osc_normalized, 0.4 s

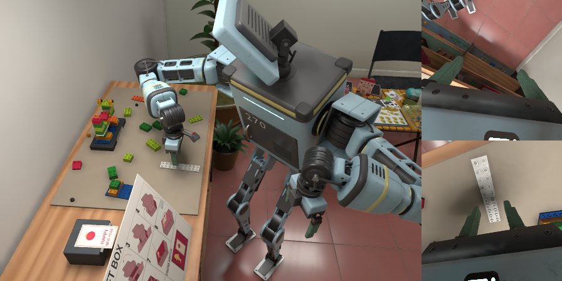R 363 -222 70, 0 1 -100, 79 61 0, 47. L 340 297 205, 0 -1 -100, 49 87 0, 110. Base. Camera 883 475 963, -52 -51 -68, -71 70 1

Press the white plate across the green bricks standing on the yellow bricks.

[-0.084, 0.030, -0.085, -0.013, -0.010, 0.018, 0.14, 0.000, 0.000, 0.000, 0.000, 0.000, 0.000, -1.00, 0.000, 0.000, 0.000]
